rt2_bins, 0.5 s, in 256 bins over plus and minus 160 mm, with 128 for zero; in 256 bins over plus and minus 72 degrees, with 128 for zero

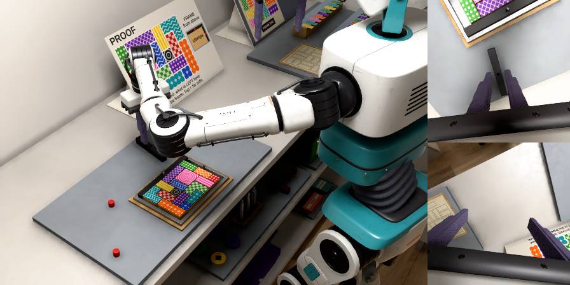R 498 -82 263, 1 0 -100, 26 97 1, 128. L 500 398 79, 0 0 -100, 1 100 0, 27. Base. Camera -518 945 992, 61 -47 -63, -61 -79 0

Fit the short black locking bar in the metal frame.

0 128 128 128 128 128 128 0 133 126 125 127 128 138 201 128 128 128
